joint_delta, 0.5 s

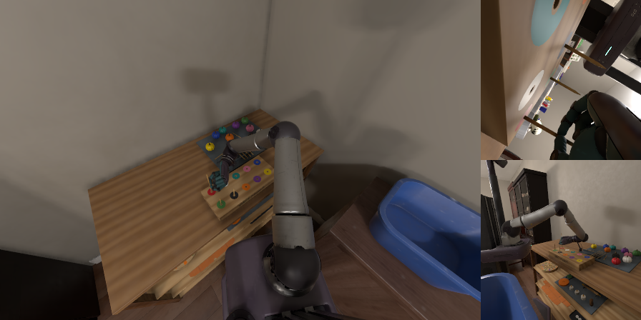R joints 10 71 33 74 20 99 139, 418 235 103, -37 90 -22, -92 -39 -4, 0, tips 18 38 106, 19 53 108, 7 45 64, -10 42 58, -21 41 52. Torso joints 638. Base. Head -8 50. Camera 19 143 759, 63 -9 -77, -14 -99 0

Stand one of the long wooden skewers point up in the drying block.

R489522485488488483491500t500502500i500496498r500500500l500500500 B500500500
